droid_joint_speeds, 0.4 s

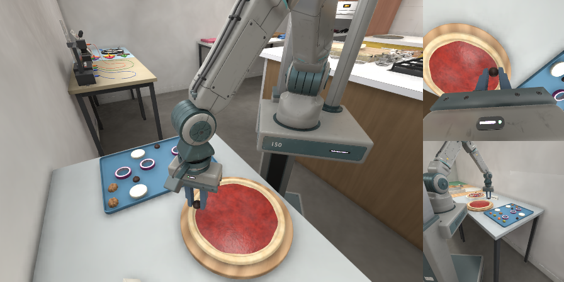R joints 17 38 -21 110 22 34 -49, 462 -269 884, 1 -1 -100, -7 -100 1, 22. Torso joints 544. Base. Camera 771 -159 1285, -81 -19 -56, -22 98 -1

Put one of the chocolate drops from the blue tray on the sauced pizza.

[-0.18, 0.09, 0.07, 0.05, 0.05, -0.15, 0.18, 0.82, 0.000, 0.000, 0.000, 0.000]
